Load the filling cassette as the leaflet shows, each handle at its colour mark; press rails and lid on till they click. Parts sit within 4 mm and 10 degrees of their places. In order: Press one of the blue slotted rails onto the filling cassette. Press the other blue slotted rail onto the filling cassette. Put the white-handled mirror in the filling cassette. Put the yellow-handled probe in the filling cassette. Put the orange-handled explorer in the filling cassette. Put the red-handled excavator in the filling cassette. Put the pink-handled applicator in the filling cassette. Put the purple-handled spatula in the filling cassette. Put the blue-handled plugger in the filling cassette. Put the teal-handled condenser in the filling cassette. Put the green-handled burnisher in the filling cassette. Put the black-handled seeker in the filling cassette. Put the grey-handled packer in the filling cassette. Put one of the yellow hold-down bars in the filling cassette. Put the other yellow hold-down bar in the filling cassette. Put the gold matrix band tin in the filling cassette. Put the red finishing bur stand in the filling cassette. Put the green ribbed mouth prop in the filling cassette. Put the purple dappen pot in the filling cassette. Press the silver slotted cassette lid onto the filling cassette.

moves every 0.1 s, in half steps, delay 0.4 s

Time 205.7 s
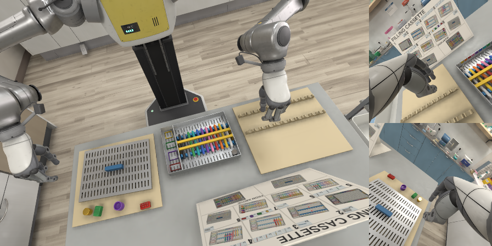C560 R379629288501600500523500403021t514525634i516576635m506547580r490543571e301579367 L547642335499600499478501598016t516465635i526434636m507433636r489456571e587595438

R515550436
R515560426500500502500
R515566426
R516568430
R514576441
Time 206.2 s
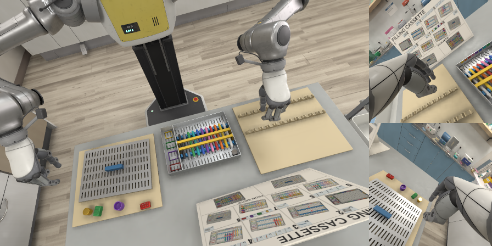C560 R381634282500600500523500403021t514525634i516576635m506547580r490543571e305585362 L547642335499600499478501598016t516465635i526434636m507433636r489456571e587595438

R512580451
R505574471
R502560487e519534493
R500534498
hold
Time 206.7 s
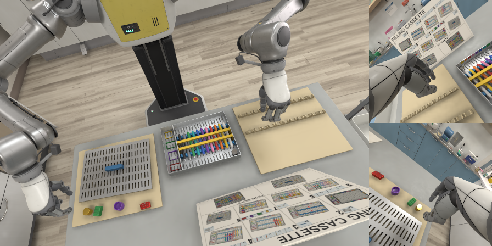C560 R385652264499600501523502403021t514525634i516576635m506547580r490543571e317598352 L547642335499600499478501598016t516465635i526434636m507433636r489456571e587594438

hold
hold
R500512498
R499526496
R500532498
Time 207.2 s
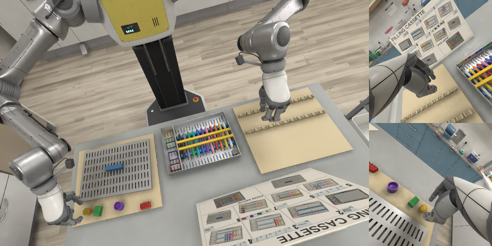C560 R385663261499600500523501403021t514525634i516576635m506547580r490543571e319603352 L547642335499600499478501598016t516465635i526434636m507433636r489456571e587594438

R498528500
R498524502
R498518502t500501500i500498500
R500510502t501504500i500495500
R500504502i500495500
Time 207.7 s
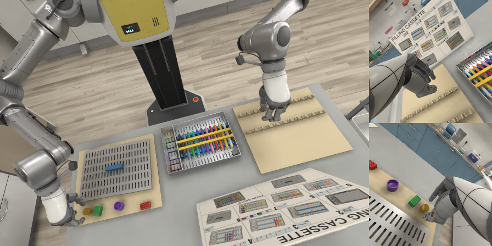C560 R385668260499600500523501403021t514525634i516576635m506547580r490543571e321606352 L547642334499600499478501598016t516465635i526434636m507433636r489456571e587595438

Rt501504500i500495500
Rt501504500i500495500
Ri500495500
R498498502t500503500i500494500
Rt500502500i500496499
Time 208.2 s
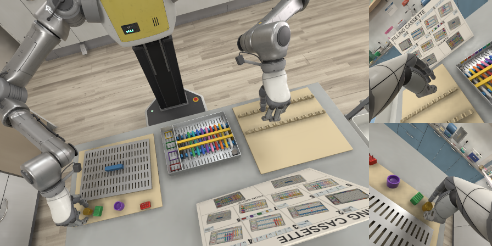C560 R385672260499600500523500403015t515529634i516572636m506547580r490543571e321608352 L547642335499600499478501598016t516465635i526434636m507433636r489456571e587595438

Rt500506498i501493497m500500498r500501498
R498496502t501510497i502490496m500500496r500500497
R498478502t501511497r500500497
R501460504t501512497i501491498m500500497r500500497
R510446512t501512498m500500497r500500497
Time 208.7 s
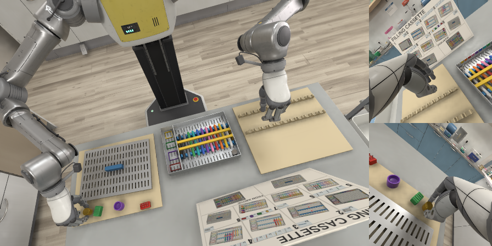C560 R385672260499600500523500403011t515530634i516568636m506547580r490543571e321608352 L547642335499600499478501598016t516465635i526434636m507433636r489456571e587595438

R523448524502500500500t501511497m500500497r500500497
R545464547504500499500t501511497i502489497m500500497r500500497e503484493
R565486568506500501500t501511497m500500497r500501497e510494490
R575498578507500503500t501510497m500500497r500501497e518510489
R579502580509500503500t501510497m500500497e526518485
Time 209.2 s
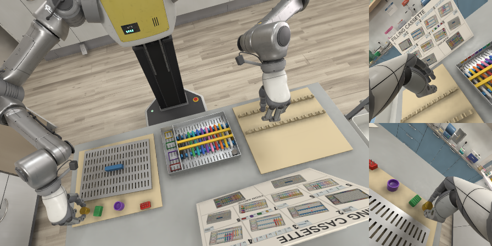C560 R387664262500600500523500403010t515532634i517568635m507548575r490543566e319604352 L547642335499600499478501598016t516465635i526434636m507433636r489456571e587595438

R579502582508500501500t501510497m500500497r499501498e531518482
R577502582508498501500t501511497m500501497
R577502580506498501500t501511498r500502499
R577502580509500503500t501511498r500502499
R577502580509500503500
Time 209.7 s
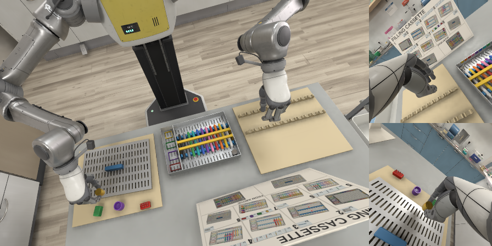C560 R404661279498600505523505403010t516532634i517568636m507548570r490544562e323605349 L547642335499600499478501598016t516465635i526434636m507433636r489456571e587595438

R577500580506500501500
R577502580506500501500e561520475
R577502580509500503500
R577500580509500503500
R577500580508498501500
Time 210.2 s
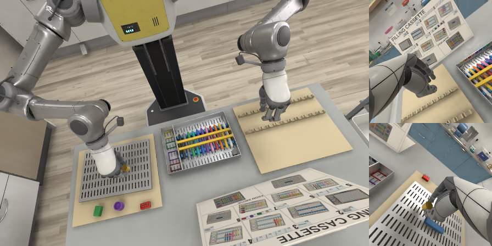C560 R426662302497599511523511403010t515532634i517568636m507549568r489547560e334612345 L547642335499600499478501598016t516465635i526434636m507433636r489456571e587595438

R575500580506498501500
R573502579507500503500e582520484
R562500566506500501500
R547500551504500501500
R523500528
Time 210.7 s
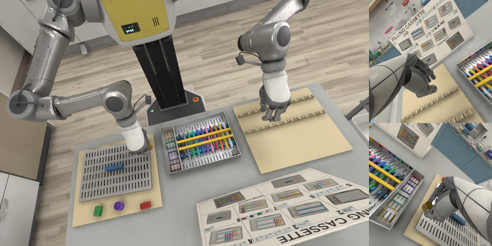C560 R446663323496598517523517404010t515532634i517568636m507549568r489547560e352618340 L547642335499600499478501598016t516465635i526434636m507433636r489456571e587594438

R506498511502500500500
hold
hold
hold
hold
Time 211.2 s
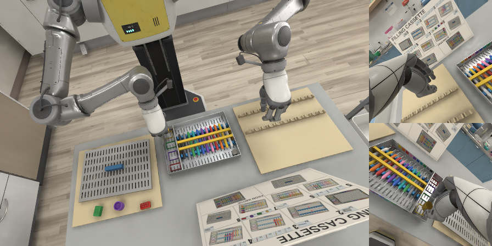C560 R456663334494598520523520405010t515532634i517568636m507549568r489547560e365621338 L547642335499600499478501598016t516465635i526434636m507433636r489456571e587595438

R496506503
R496514503500500498500
R496524503
R496532501
R498532502
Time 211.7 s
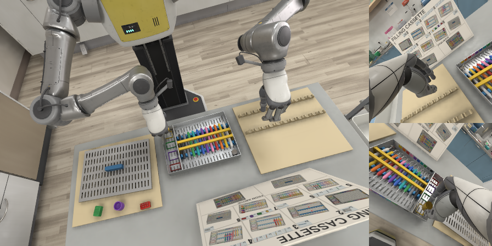C560 R456663334495598520523521405010t515532634i517568636m507549568r489547560e365621338 L547642335499600499478501598016t516465635i526434636m507433636r489456571e587595438

R498526502t501508498i500492498
R498518502t500503499i500497499
R496512503t500499500i501500500
Ri501501500
Rt500499500i500501500
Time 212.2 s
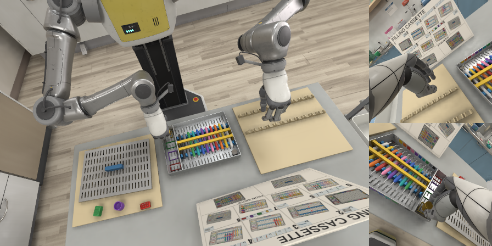C560 R456671334495598520523521405010t515532634i517568636m507549568r489547560e364625340 L547642335499600499478501598016t516465635i526434636m507433636r489456571e587595438

R498498500
Rt500497500i500503500
Rt499497500i500504500
Rm500500501r500499501
R498494500m500499502r500499502
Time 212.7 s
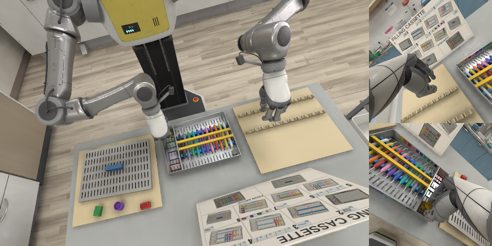C560 R456672334496598520523521405013t515530634i517570636m507549568r489547560e363626341 L547642335499600499478501598016t516465635i526434636m507433636r489456571e587595438

R498478498m500499502
R499460492t500498500e502474487
R497448480498500498500t500499500m500500503r500499502e499464484
R494448465t500501500i499500500m500499506r500499505
R483466436496498499500t500501500m500500507r500499506
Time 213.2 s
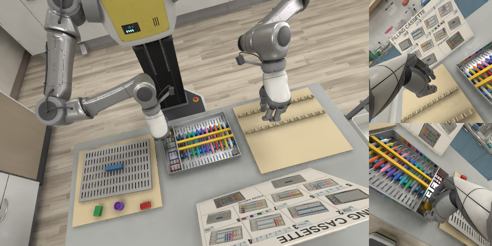C560 R456672334496598520523521405017t515528634i517574636m507548569r489546561e363625340 L547642335499600499478501598016t516465635i526434636m507433636r489456571e587595438

R474484409491498497500m500501504r500499506
R468498396489498498500m500500502r500499504
R465502394489498498500m500500502r500499503e471480499
R467502394489498498500e475480498
R467500394489500498500m500500502e482484499
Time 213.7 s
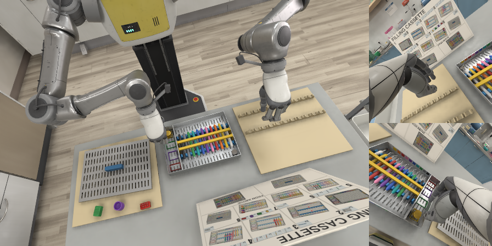C560 R454662323496598518524518405017t515527634i516574636m507547576r489545567e360617337 L547642335499600499478501598016t516465635i526434636m507433636r489456571e587595438

R467500394487500496500m500500502e487486498
R465502394487498496500
R467502394487498496500
R468502396489500496500m500500501
R473502413489500498500
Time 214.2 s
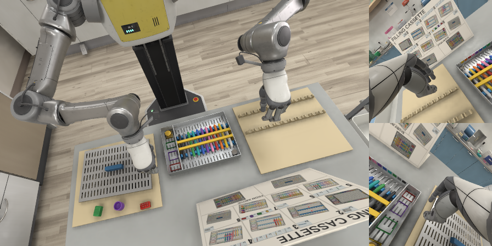C560 R447662295497599510525511404017t515527634i516574636m507547579r489543571e354612337 L547642335499600499478501598016t516465635i526434636m507433636r489456571e587594438

R478502435491500497500
R488500464
R494500489496500499500
hold
hold
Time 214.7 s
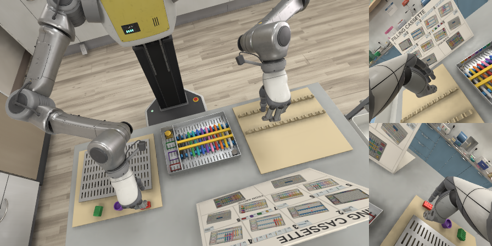C560 R440663268499600502526502404017t515527634i516574636m507547580r489543571e354611336 L547642335499600499478501598016t516465635i526434636m507433636r489456571e587594438

R498518500
R498538500
R498542500e513518502
R498532502
R498522502
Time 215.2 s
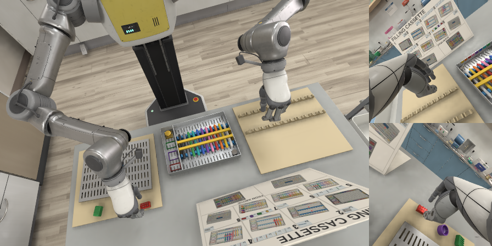C560 R439663266500600500526500404017t515527634i516574636m507547580r489543571e355612336 L547642335499600499478501598016t516465635i526434636m507433636r489456571e587594438

R496520503t500502500i500497500
R496512503t501505500i500493500
Rt501505500
Rt501505500i501493500
Rt501504500i501493500
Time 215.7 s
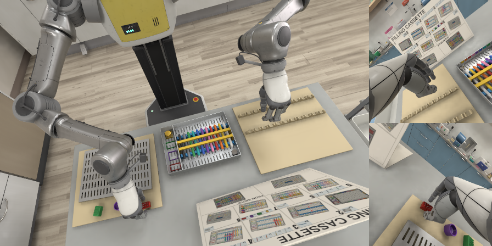C560 R439672266500600500526500404017t515527634i516574636m507547580r489543571e356615338 L547642335499600499478501598016t516465635i526434636m507433636r489456571e587594438

Rt501504500i500497499
Rt500503499i500494498m500500499
Rt500508498i501491497m500500497r500500498
Rt501512496i502487496r500500497
R498496500t501512496i502488496m500500496r500500497
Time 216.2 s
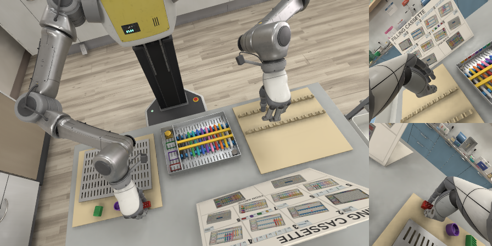C560 R439673266500600500526500404008t516533635i517566637m507547580r489543571e356616338 L547642335499600499478501598016t516465635i526434636m507433636r489456571e587594438

R498480502t501513496i502487496m500500497r500500497
R501460504t501512497m500500497r500500497
R506448513t501512497m500500497r500500497
R515448526496502499500
R533464551491502497500t501512497i502488496m500500497r500501497
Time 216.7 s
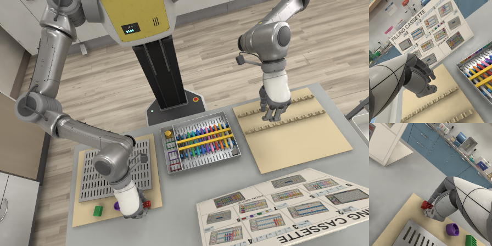C560 R439673266500600500526500404006t516533634i517565636m507547576r489544568e355615338 L547642335499600499478501598016t516465635i526434636m507433636r489456571e587594438

R550486577487502498500t501512497m500500497r500501497e513520504
R561502591485502497500t501513497m500500497r500501497e521532506
R563506593483502497500t501513496m500500497r500501498e530540509
R563508593485500497500t501513496m500501497e538542510
R560506589485500497500t501512496r500502499e544540509
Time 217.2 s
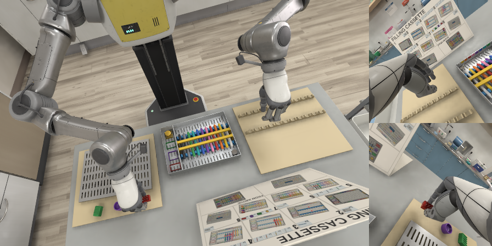C560 R445663273501600495525495403007t516533634i517564636m507548572r489544563e355615337 L547642335499600499478501598016t516465635i526434636m507433636r489456571e587594438

R550506577487502496500t501512497e542534509
R539504558491502497500
R520500533496500499500
Rt501513496
Rt501513496
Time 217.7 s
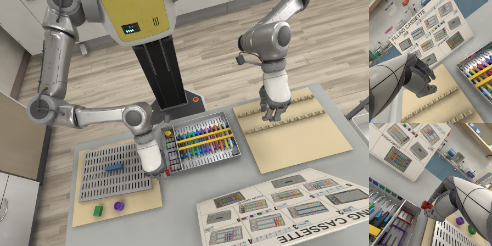C560 R461664296505598481524480405007t516533634i517564636m507549568r489546560e364625340 L547642335499600499478501598016t516465635i526434636m507433636r489456571e587595438

Rt501513497
Rt501512497
hold
R498502502
R496508503500502500500
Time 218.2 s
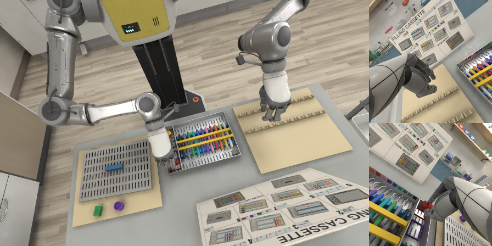C560 R465665301505597478523477405007t516533634i517564636m507549568r489547560e366626340 L547642335499600499478501598016t516465635i526434636m507433636r489456571e587594438

R496518501
R496528501
R498532502
R498528502
R498522502t501506498i501494498
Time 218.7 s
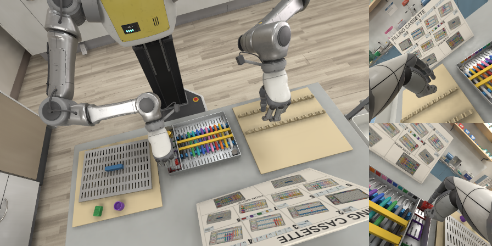C560 R465666302505597478523478405007t516533634i517564636m507549568r489547560e367627341 L547642335499600499478501598016t516465635i526434636m507433636r489456571e587594438

R496516503t500499500i500499500
R498508502i500501500
hold
R498498500t500499500i500501500
hold
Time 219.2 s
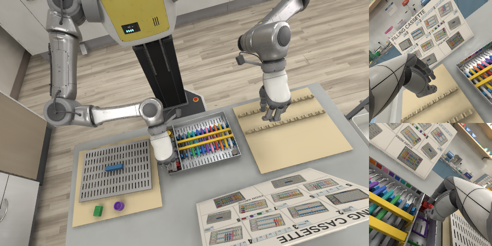C560 R465673302505597478522478405008t516533634i517565636m507549568r489547560e367631343 L547642335499600499478501598016t516465635i526434636m507433636r489456571e587594438

Rt499495500i499504500
Rt499495500i499505500
Rt499495500i499506500
R496498501t499495500i499507500
R497484505i499508500
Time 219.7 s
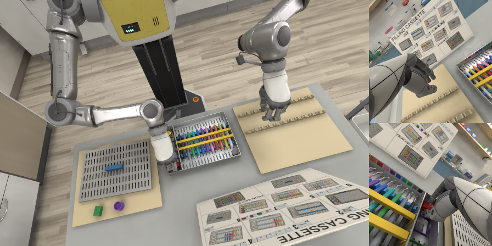C560 R465674302505597478522478405010t515531634i517566636m507549568r489547560e367631343 L547642335499600499478501598016t516465635i526434636m507433636r489456571e587594438

R495466509i499509501e498482488
R494450511i499506501e495474485
R490442510i500505500m500499504r500498503e493472485
R478450500502490502500t500501500i500501500m500498507r500499505
R459470485503478504500t500502500m500498508r500499506
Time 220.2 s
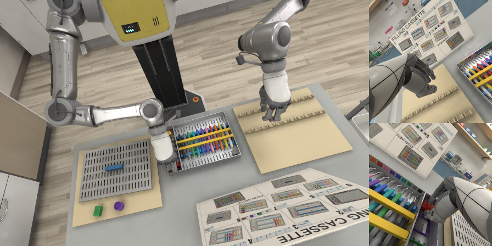C560 R464671302505597478522477405019t514525634i516572635m507549568r489547560e366630342 L547642335499600499478501598016t516465635i526434636m507433636r489456571e587595438

R442488472505470503500m499500507r500499506
R433496463505466503500m500500502r500499505
R430500458505464505500m500500502r500498504e412446507
R428500458505462505500m500500502
R428500458505462505500
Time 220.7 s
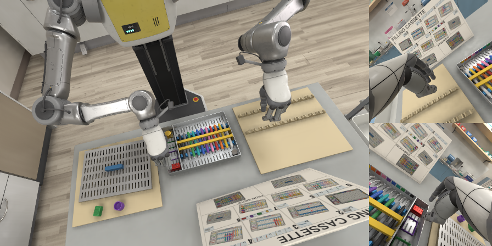C560 R459662301505598479532479408019t515526634i516576636m507546575r489545566e355622340 L547642335499600499478501598016t516465635i526434636m507433636r489456571e587595438

R428500458505462503500m500501502
R427498456505462503500
R427500456507464505500
R427500456507464505500
R428500458505464503500e485412495
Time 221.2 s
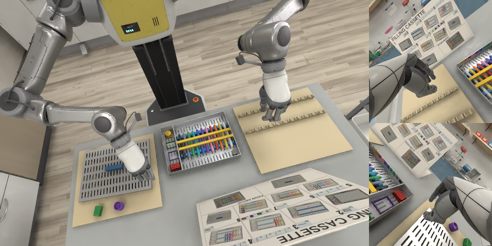C560 R441662290506599486561485423018t515526634i516576636m507547579r489543571e335608343 L547642335499600499478501598016t516465635i526434636m507433636r489456571e587594438

R428498458505464503500e502410487
R427496454505464505500e516422485 Le499498494
R429496454505464505500
R432496457505464505500
R435500463505462507500
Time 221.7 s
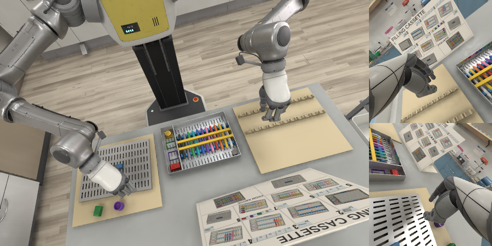C560 R423663279505600492584491447019t515526634i516575636m507547580r489543571e328587343 L547642335499600499478501598016t516465635i526434636m507433636r489456571e587595438

R432500461505462507500i500499500
R437500464505464505500
R444502469505470505500
R464502482505480505500
R485500495503490504500
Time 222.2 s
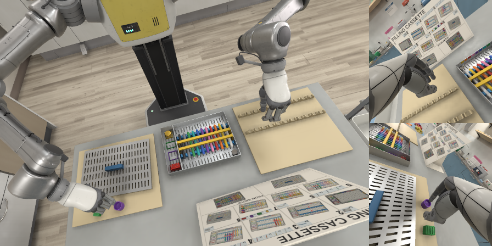C560 R405663267502600497597497476019t515527634i516575636m507547580r489543571e332587340 L547642335499600499478501598016t516465635i526434636m507433636r489456571e587594438

hold
hold
R499516504
R498534502e521516492
R498540502
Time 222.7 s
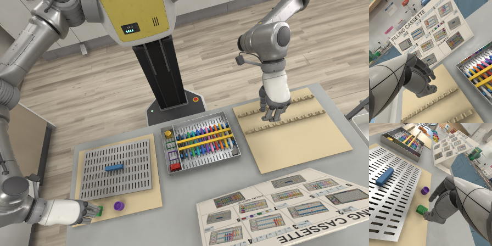C560 R395663261500600500600500495018t515527634i516575636m507547580r489543571e338591338 L547642335499600499478501598016t516465635i526434636m507433636r489456571e587594438

R498532502
R498524502
R498516502t500501500i500497500
R498510502t500504500i500494500
hold
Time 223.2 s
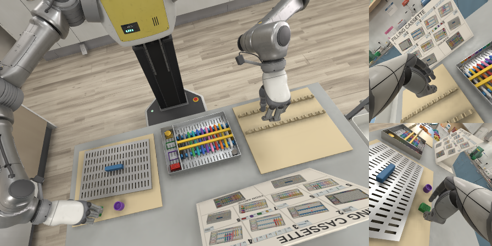C560 R395670261500600500600500495018t515527634i516575636m507547580r489543571e340594337 L547642334499600499478501598016t516465635i526434636m507433636r489456571e587594438

Rt501504500i501494500
Rt501504500i501494500
Ri501494500
Rt500499500i500498499
Rt500504499i500494498m500500499
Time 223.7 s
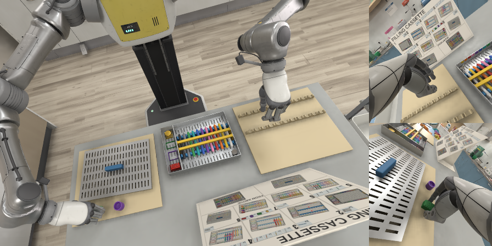C560 R395673261500600500600500495012t515530634i516570636m507547580r489543571e341596337 L547642335499600499478501598016t516465635i526434636m507433636r489456571e587594438

Rt501509498i501491497m500500497r500500497
R501496504t501513497i502489497
R501480504t501512497m500500497r500500497
R501460504t501513497i502489497m500500497r500500497
R503448508t501512497m500500497r500500497
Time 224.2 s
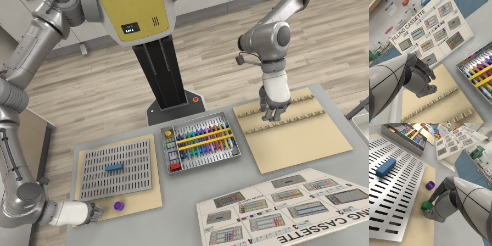C560 R395673261500600500600500495010t515531634i517565635m507547579r489543571e341595337 L547642335499600499478501598016t516465635i526434636m507433636r489456571e587594438

R513450516500504500500t501512497m500500497r500501497
R530466531500516500500t501512497i501488496m500500497r500501497e473464509
R544484545500528500500t501512497m500500497r500501497
R554494555500536500500
R559498561500536500500t501512497m500500497r500501498
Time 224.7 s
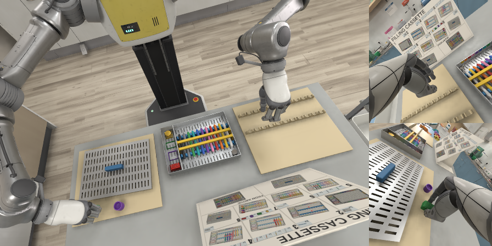C560 R397664262499600500600500494008t516532634i517565636m507548574r489543565e337590338 L547642335499600499478501598016t516465635i526434636m507433636r489456571e587594438

R562500564500536498500
R564502564500536498500t501512497m500501497r500501499
R564502566500536498500t501512497r500502499
R564502566500536498500t501512497
R562502566500538498500t501512497
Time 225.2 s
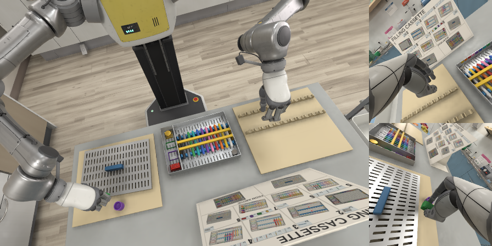C560 R409662274498600500595502469008t515532634i517565636m507548570r489545562e330579342 L547642335499600499478501598016t516465635i526434636m507433636r489456571e587594438

R562502564500538498500t501512497
R562502562500538498500t501512497
R563502560500538498500t501512497
R564500562500536500500t501512497
R564500562498536500500t501512497e557546478
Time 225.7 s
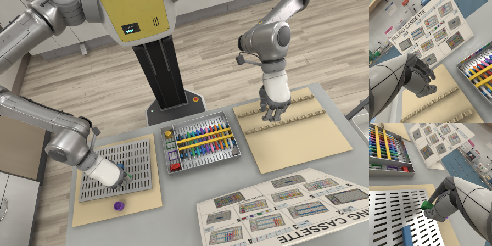C560 R427663292499600501578501437009t515532634i517565636m507549568r489547560e330584342 L547642335499600499478501598016t516465635i526434636m507433636r489456571e587594438

R564502562498538500500t501512497e569544476
R562502562500538500500t501512497e581542476
R562500562500536500500t501512497e589536476
R562500562500534502500t501512497
R554502555500532502500t501512497
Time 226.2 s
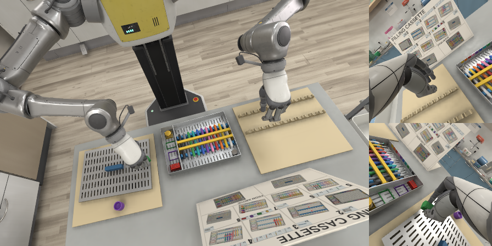C560 R442663307500600500555500417009t515532634i517565636m507549568r489547560e342598337 L547642335499600499478501598016t516465635i526434636m507433636r489456571e587594438

R542502543500526502500t501512497
R523500526500514502500t501512497
Rt501512497
Rt501512497
Rt501512497
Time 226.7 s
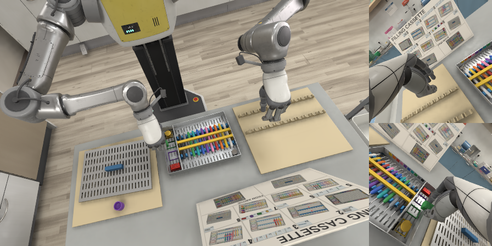C560 R457664322500600500527500404009t515532634i517565636m507549568r489547560e363607333 L547642335499600499478501598016t516465635i526434636m507433636r489456571e587594438

Rt501512497
Rt501512497
R498502502t501512497
R498510502498500498500t501512497
R496520501t501512497
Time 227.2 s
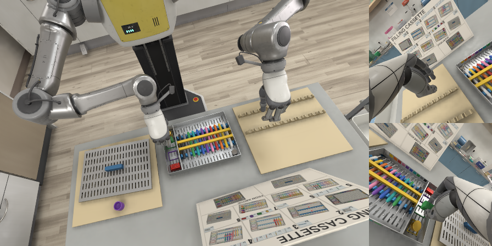C560 R459664324499600500523501403009t515532634i517565636m507549568r489547560e365607333 L547642335499600499478501598016t516465635i526434636m507433636r489456571e587594438

R496530501t501512497
R496534503t501512497
R498530502t500512497e503514504
R498522500t500506498i501494498
R498514502t500501500i500499500
